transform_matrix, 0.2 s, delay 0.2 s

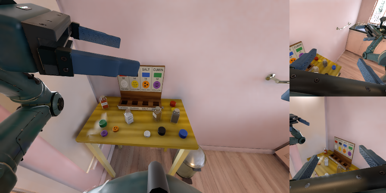R 300 -256 1368, 67 74 -7, 72 -63 28, 110. L 291 69 1401, 48 -83 -29, -88 -47 -12, 110. Base. Camera 115 8 1444, 78 8 -62, 10 -100 0
right matrix: -0.160 0.722 0.673 0.300 0.237 -0.634 0.736 -0.256 0.958 0.277 -0.070 1.368; gripper: 0.110
left matrix: 0.038 -0.877 0.478 0.291 -0.311 -0.465 -0.829 0.069 0.950 -0.117 -0.290 1.401; gripper: 0.110
base: 0.000 0.000 0.000

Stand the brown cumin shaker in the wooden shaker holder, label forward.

right matrix: -0.159 0.722 0.673 0.300 0.236 -0.634 0.736 -0.256 0.958 0.277 -0.070 1.368
base: 0.004 -0.065 0.124
